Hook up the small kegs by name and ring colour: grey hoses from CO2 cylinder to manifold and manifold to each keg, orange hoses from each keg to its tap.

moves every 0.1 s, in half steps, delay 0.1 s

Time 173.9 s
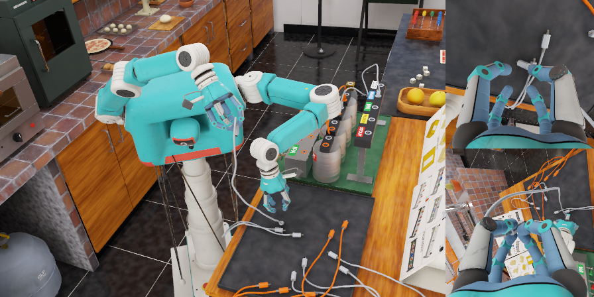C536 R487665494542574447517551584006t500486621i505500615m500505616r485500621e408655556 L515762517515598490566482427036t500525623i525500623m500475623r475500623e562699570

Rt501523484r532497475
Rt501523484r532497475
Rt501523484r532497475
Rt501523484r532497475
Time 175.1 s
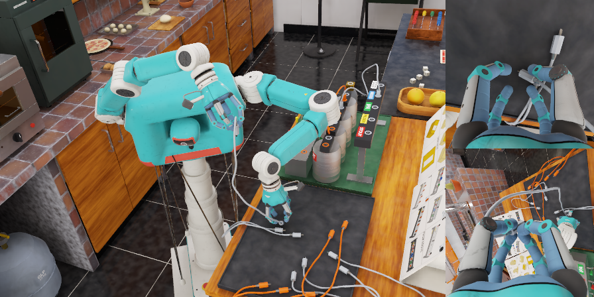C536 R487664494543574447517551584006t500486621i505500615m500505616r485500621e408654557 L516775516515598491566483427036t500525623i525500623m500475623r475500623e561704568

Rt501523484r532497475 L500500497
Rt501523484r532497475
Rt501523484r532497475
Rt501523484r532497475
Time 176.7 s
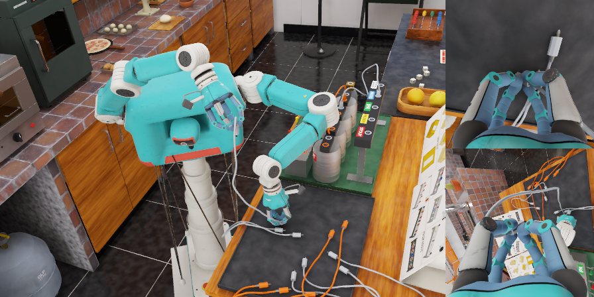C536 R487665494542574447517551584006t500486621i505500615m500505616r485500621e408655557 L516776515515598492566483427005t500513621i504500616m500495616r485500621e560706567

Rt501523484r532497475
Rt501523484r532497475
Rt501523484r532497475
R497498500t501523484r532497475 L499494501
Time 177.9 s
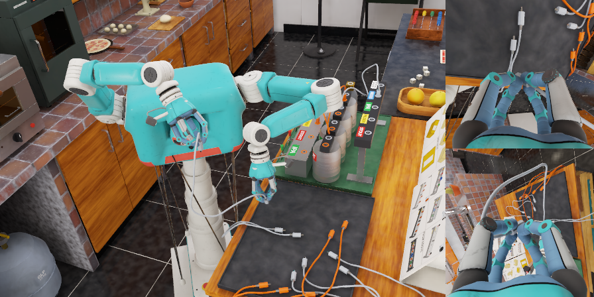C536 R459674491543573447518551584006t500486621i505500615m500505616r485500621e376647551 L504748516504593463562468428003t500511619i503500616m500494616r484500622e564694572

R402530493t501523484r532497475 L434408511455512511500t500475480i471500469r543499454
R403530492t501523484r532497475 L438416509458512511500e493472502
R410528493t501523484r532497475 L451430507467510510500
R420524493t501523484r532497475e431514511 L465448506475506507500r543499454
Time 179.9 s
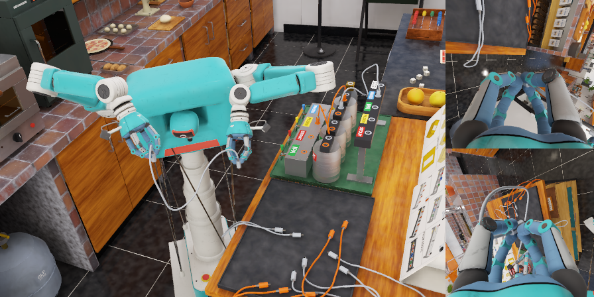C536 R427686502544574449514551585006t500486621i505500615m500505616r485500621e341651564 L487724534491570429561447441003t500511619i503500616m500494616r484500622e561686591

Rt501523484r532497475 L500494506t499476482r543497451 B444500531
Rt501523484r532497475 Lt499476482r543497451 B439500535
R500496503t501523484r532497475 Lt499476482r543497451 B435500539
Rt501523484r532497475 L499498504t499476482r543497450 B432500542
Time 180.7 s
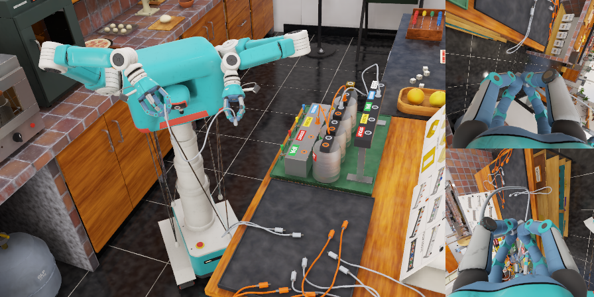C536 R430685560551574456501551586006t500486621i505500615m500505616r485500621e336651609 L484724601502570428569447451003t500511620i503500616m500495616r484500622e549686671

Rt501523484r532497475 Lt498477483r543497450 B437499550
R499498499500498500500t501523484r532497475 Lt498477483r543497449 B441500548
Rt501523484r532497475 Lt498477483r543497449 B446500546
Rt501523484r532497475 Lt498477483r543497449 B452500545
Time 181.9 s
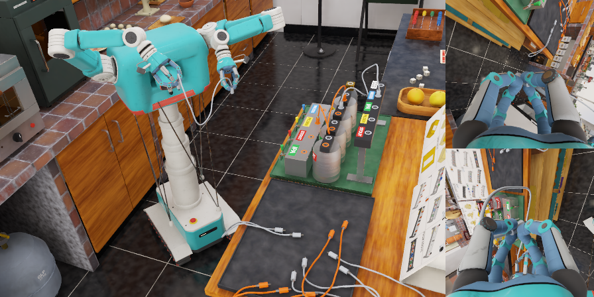C536 R437685601559574467485551585006t500486621i505500615m500505616r485500621e334651633 L483724651515570430577447464003t500511620i503500616m500495616r484500622e533686731

Rt501523484r532496475 Lt498478484r543497448 B516504524
Rt501523484r532496475 Lt498478484r543497447 B520505527
Rt501523484r532496475 Lt498478484r543497447 B525506534
Rt501523484r532496475 L501498501t498478484r543497447 B529507538
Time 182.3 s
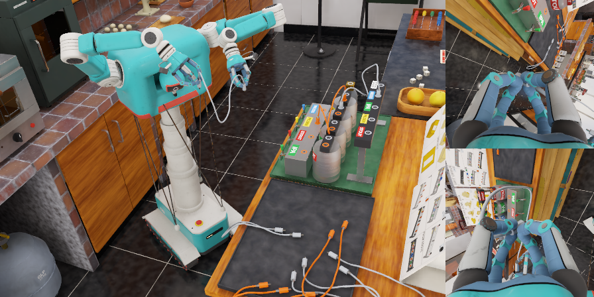C536 R457685600563574475474551582006t500486621i505500615m500505616r485500621e350651620 L496724655524570433581447474003t500511620i503500616m500495616r484500622e536686740

R503498500t501523484r532496475 Lt498479484r543497447 B532509543
Rt501523484r532496475 Lt498479485r543497447 B535510548
R501498501t501523484r532496475 Lt498479485r543497447 B538512552
Rt501523484r532496475 Lt498479485r543497447 B540514555
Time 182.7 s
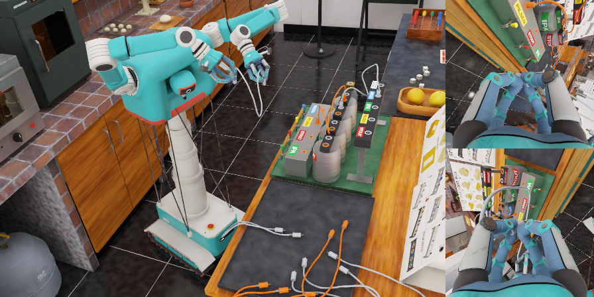C536 R495685601567574489456551574006t500486621i505500615m500505616r485500621e389651595 L520724664539570440585447493003t500511620i503500616m500495616r484500622e540686757

Rt501523484r532496475 L501498501t498479485r543497447 B540515557
Rt501523484r532496475 Lt498479486r543497447 B541517558
Rt501523484r532496475 Lt498479486r543497447 B540520557
Rt501523484r532496475 L501498501t498479485r543496446 B539522556
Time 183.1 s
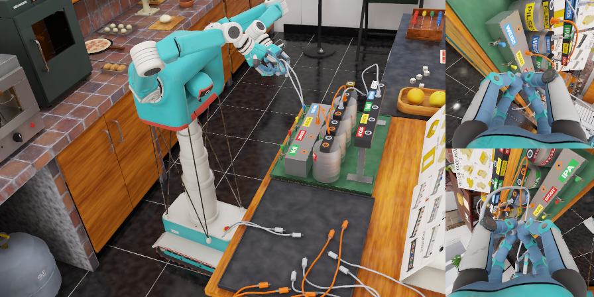C536 R534685611568574505440551562006t500486621i505500615m500505616r485500621e432651580 L544724678552570450584447513004t500511620i503500616m500495616r484500622e541686773

Rt501523484r532496475 Lt498479485r543496447 B538524554
Rt501523484r532496475 Lt498479485r543496447 B537526549
Rt501523484r532496475 Lt498479485r543496447 B534528544
Rt501523484r532496475 Lt498479485r543496446 B531530538
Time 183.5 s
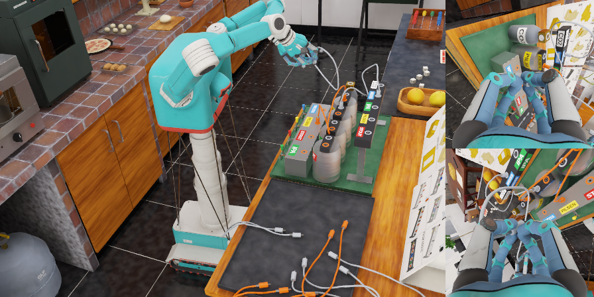C536 R563685625565574518429551549006t500486621i505500615m500505616r485500621e464651575 L560724693560570461580447529004t500512621i503500616m500495616r484500622e539686784

Rt501526480i477500480m500476479r535497469 Lt498479485r543496446 B529532531
Rt501525481i478500481m500477480r535497470 Lt498479485r543496446 B526534523
Rt501523484i481500485m500480484r532496475 Lt498479485r543496446 B523535516
Rt501523484r532496475 Lt498479485r543496446 B520536507
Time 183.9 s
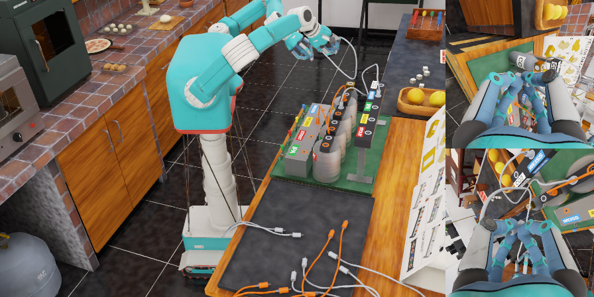C536 R585686642561574529422551536005t500486621i505500615m500505616r485500621e500651577 L570724708566570472574447542004t500512621i503500616m500495616r484500622e533686796

Rt501523484r532496475 L496496499t498479485r543496446 B516537498
Rt501523484r532496475 Lt498479486r543496446 B511538489
R493494499t501523484r532496475 Lt498479486r542496446
Rt501523484r532496475 Lt498480486r542496446
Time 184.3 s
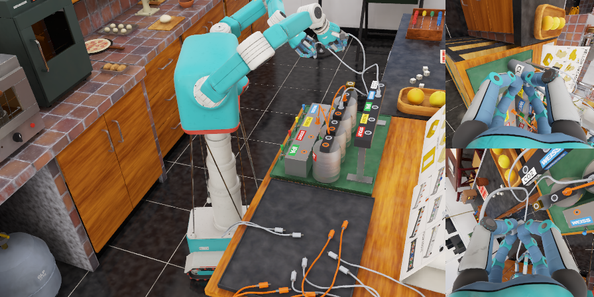C536 R589685642561574529422551536006t500486621i505500615m500505616r485500621e505651576 L574724709566570472574447543004t500512621i503500616m500495616r484500622e536686796

Rt501526480i477500480m500476479r535497469 Lt498479485r542496446
Rt501523484i481500485m500480484r532496475 Lt498478484r542496447
Rt501523484r532496475 Lt498478484r542496447
Rt501523484r532496475 Lt498478484r542496447
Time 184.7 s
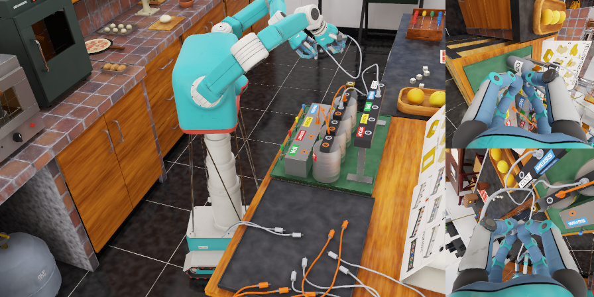C536 R588685641561574528422551537005t500486621i505500615m500505616r485500621e503651576 L574724707566570472574447542005t500513621i503500616m500495616r485500621e537686795

Rt501523484r532496475 Lt498478484r542496447
Rt501523484r532496475 Lt498478484r542496447
Rt501523484r532496475 Lt498478484r542496447
Rt501523484r532496475 Lt498478484r542496447
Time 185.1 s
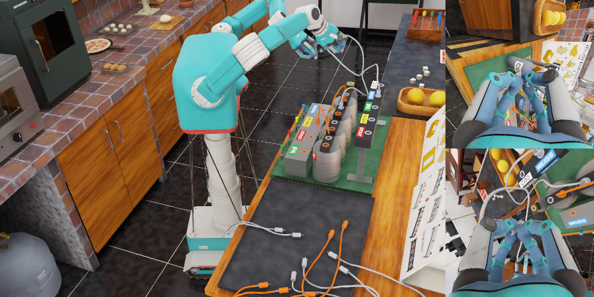C536 R588685641561574529422551536006t500486621i505500615m500505616r485500621e504651576 L573724708566570472574447542005t500513621i503500616m500495616r485500621e537686796

Rt501523484r532496475 Lt498478484r542496447 B500500500
Rt501523484r532496475 Lt498478484r542496447
Rt501523484r532496475 Lt498478485r542496448
R497496492500502500500t501523484r532496475 L498498493500502500500t498478485r542496448
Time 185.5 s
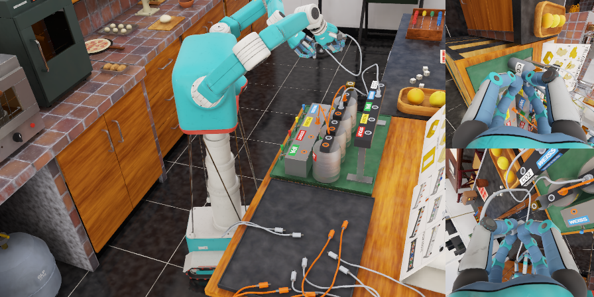C536 R587685643561574530421551535006t500486621i505500615m500505616r485500621e504651577 L572724710566570473573447543005t500513621i503500616m500495616r485500621e534686797

R499500489t501523484r532496475 L504498490t498478484r542496447
Rt501523484r532496475 L497496497t498478484r542496447
R509504508t501523484r532496475 L495496506t498478485r542496448
R536518513t501523484r532496475 L496496507t498478485r542496448
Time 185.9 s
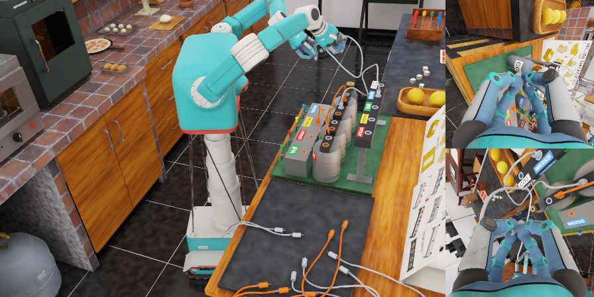C536 R588685640561574528422551537006t500486621i505500615m500505616r485500621e503651576 L573724707566570472574447541005t500513621i503500616m500495616r485500621e537686795

R566536513500502500500t501523484r532496475 L502498504500498500500t498478485r542496448
R583546515t501523484r532496475 Lt498478484r542496448
R586548515501504499500t501523484r532496475 L497498500t498478484r542496448
R589548515500506497500t501524482i479500482m500478481r534496472 Lt498478484r542496448
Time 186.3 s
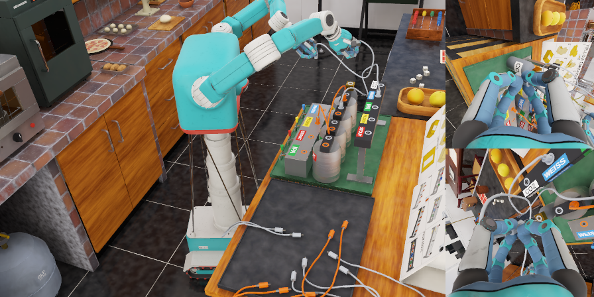C536 R603694643561574528422550538006t500486621i505500615m500505616r485500621e513656582 L574724708566570472574447542005t500513621i503500616m500495616r485500621e537686795

R589554515t501527479i475500478m500475477r537497467 Lt498478484r542496448
R586558515500504500500t501530475i473500473m500472472r539497461 Lt498478484r542496448
R570564511t501531473i471500470m500470469r540497458 Lt498478484r542496448
R547570510t501530474i471500471r540497459 Lt498478484r542496448
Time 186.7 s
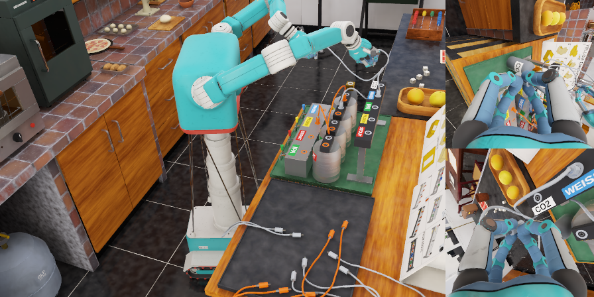C536 R623707646562574525424550540005t500486621i504500615m500505616r486500621e527666593 L574724708566570472574447542005t500513621i503500616m500495616r485500621e537687795

R526562507500502497500t501528477i474500475m500473474r538497464 Lt498478484r542496448
R510548504t500525482i478500482m500477481r535500471 Lt498478484r542496448
R503528503t500523484i480500485m500479484r533500474 Lt498478484r542496448
Ri480500484 Lt498478484r542496448
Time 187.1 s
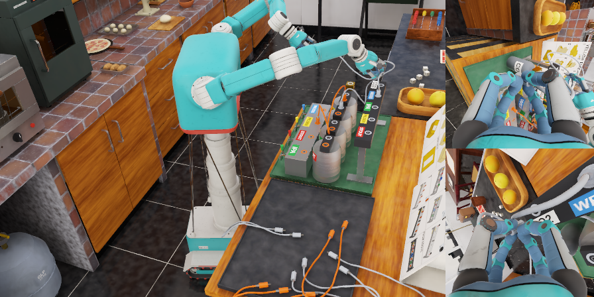C536 R629721648563574525424551541005t500486621i504500616m500505616r485500621e533676598 L574724708566570472574447542005t500513621i503500616m500495616r485500621e537687795

Rm500479483 Lt498478484r542496448
Lt498478484r542496448
Lt498478484r542496448
Lt498478484r542496448
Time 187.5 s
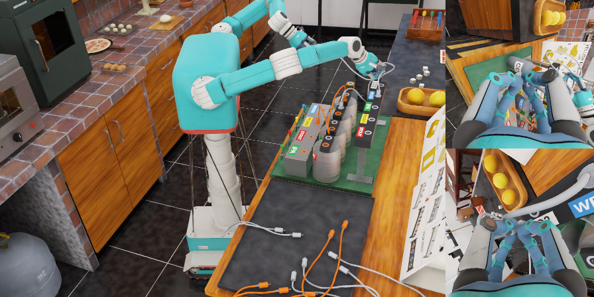C536 R629721648563574525424551541005t500486621i504500616m500505616r485500621e533676598 L574724708566570472574447542005t500513621i503500616m500495616r485500621e537687795

Lt498478484r542496448
Lt498478484r542496448
Lt498478484r542496448
Lt498478484r542496448
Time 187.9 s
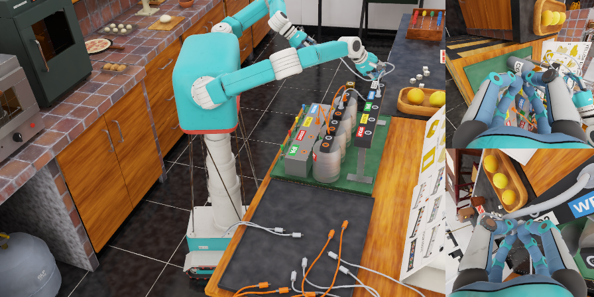C536 R629721648563574525424551541005t500486621i504500616m500505616r485500621e533675598 L574724708566570472574447542005t500513621i503500616m500494616r485500621e537687795

Lt498478484r542496448
Lt498478484r542496448
Lt498478484r542496448
Lt498478484r542496448
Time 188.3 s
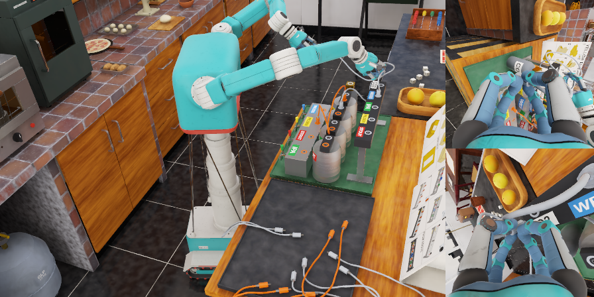C536 R629721648563574525424551541005t500486621i504500616m500505616r485500621e533675598 L574724708566570472574447542005t500513621i503500616m500494616r485500621e537687795

Lt498478484r542496448
R497488500 Lt498478484r542496448
R499460499 Lt498478484r542496448
R497450497501500501500 Lt498478484r542496448
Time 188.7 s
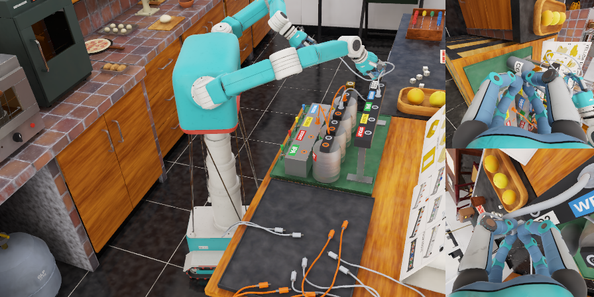C536 R629717648563574525424551541005t500486621i504500616m500505616r485500621e533674598 L574724708566570472574447542005t500513621i503500616m500494616r485500621e537687795

R496478496500500506500 Lt498478484r542496448
R496512496499500507500 Lt498478484r542496448
R501532499 Lt497478484r542496448
R503532500 Lt497478484r542496449
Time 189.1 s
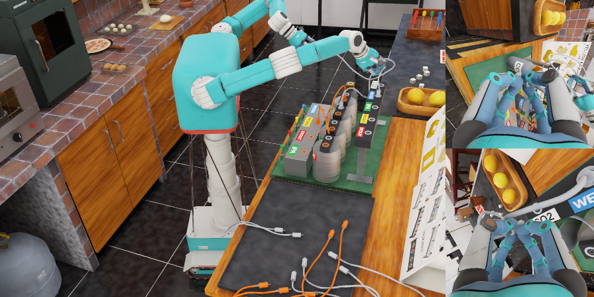C536 R628717647560576525423548541005t500486621i504500616m500505616r485500621e533675599 L574724708566570472574447542005t500513621i503500616m500494616r485500621e537687795

R501516501 Lt497478484r542496449
Lt497478484r542496449
R497498500 Lt497478484r542496449
Lt497478484r542496449
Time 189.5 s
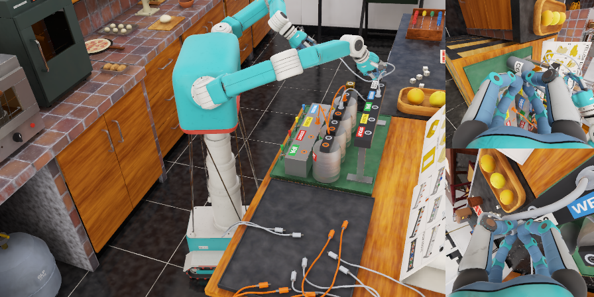C536 R629721647560576525423548541005t500486621i504500616m500505616r485500621e534677599 L574724708566570472574447542005t500513621i503500616m500494616r485500621e537687795

Lt497478484r542496449
Lt497478484r542496449
Lt497478484r542496449
Lt497478484r542496449
